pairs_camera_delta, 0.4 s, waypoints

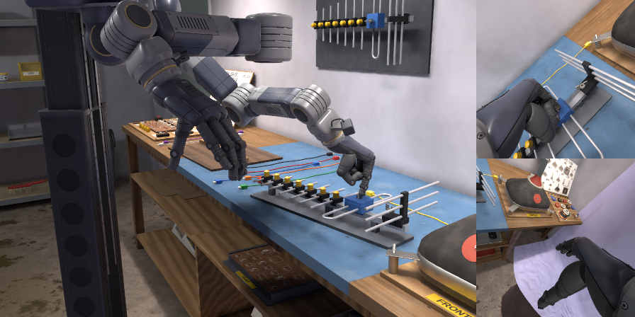R -50 12 736, 3 97 25, 91 8 -42, 96, tips 15 -12 123, 21 106 124, 4 106 125, -13 107 122, -28 104 102. L 276 73 1097, 4 97 23, -93 12 -34, 0, tips 21 -44 80, 16 -58 127, 6 -44 75, -10 -40 66, -23 -39 59. Base. Camera 452, -4 -97 -24

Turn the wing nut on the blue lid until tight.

R: position x=-3 y=-2 z=+2 rotation rx=-0.1 ry=+0.0 rz=-0.1 | L: position x=+2 y=-13 z=+24 rotation rx=+0.7 ry=-0.7 rz=+0.4 thumb thumb_x=+0 thumb_y=+0 thumb_z=+0 index index_x=+1 index_y=+13 index_z=-4 middle middle_x=+0 middle_y=+0 middle_z=+0 ring ring_x=+0 ring_y=+0 ring_z=+1 little little_x=+0 little_y=+0 little_z=+0 | base forward=+0 left=+0 turn_left=+0.1
